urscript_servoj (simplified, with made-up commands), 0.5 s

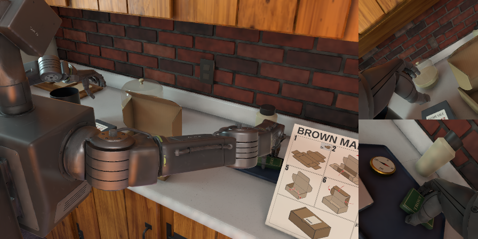R joints 78 43 -101 41 106 -34 -10, 683 -420 917, 0 0 -100, 100 6 0, 58, tips 13 3 105, 18 74 105, 3 74 105, -11 74 102, -23 70 92. L joints 67 66 -58 127 46 -61 63, 537 198 1145, 35 -23 -91, -93 6 -37, 54, tips 12 -6 105, 18 -72 106, 3 -73 106, -10 -73 102, -23 -75 91. Torso joints 780. Base. Camera -331 -542 1589, 81 38 -46, 42 -91 0
right: servoj([1.3693, 0.7473, -1.7685, 0.7150, 1.8431, -0.5980, -0.1771])
right: rq_move(70)
right: set_thumb([0.013, 0.003, 0.105])
right: set_index([0.018, 0.074, 0.105])
right: set_middle([0.003, 0.074, 0.105])
right: set_ring([-0.011, 0.074, 0.102])
right: set_little([-0.023, 0.070, 0.092])
left: servoj([1.1682, 1.1573, -1.0066, 2.2209, 0.8017, -1.0645, 1.0988])
left: rq_move(86)
left: set_thumb([0.012, -0.006, 0.105])
left: set_index([0.018, -0.072, 0.106])
left: set_middle([0.003, -0.073, 0.106])
left: set_ring([-0.010, -0.073, 0.102])
left: set_little([-0.023, -0.075, 0.091])
set_torso([0.780])
set_base([0.000, 0.000, 0.0000])

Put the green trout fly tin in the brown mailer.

right: rq_move(137)
right: set_thumb([0.013, 0.010, 0.105])
right: set_index([0.018, 0.067, 0.105])
right: set_middle([0.004, 0.068, 0.105])
right: set_ring([-0.011, 0.066, 0.102])
right: set_little([-0.023, 0.064, 0.091])
set_base([0.000, 0.000, 0.0005])
